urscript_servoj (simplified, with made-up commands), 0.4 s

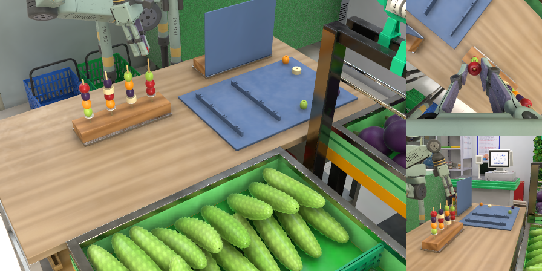R joints 80 104 -52 115 -56 100 -8, 586 -62 235, 16 24 -96, 83 -55 0, 27. Torso joints 589. Base. Camera 1928 -240 934, -76 21 -61, 27 96 -1
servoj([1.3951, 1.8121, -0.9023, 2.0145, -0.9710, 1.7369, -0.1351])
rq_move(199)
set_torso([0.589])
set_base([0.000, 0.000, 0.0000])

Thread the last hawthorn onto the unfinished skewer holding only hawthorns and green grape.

servoj([1.3785, 1.7971, -0.9390, 2.0437, -1.0037, 1.7008, -0.1181])
rq_move(206)
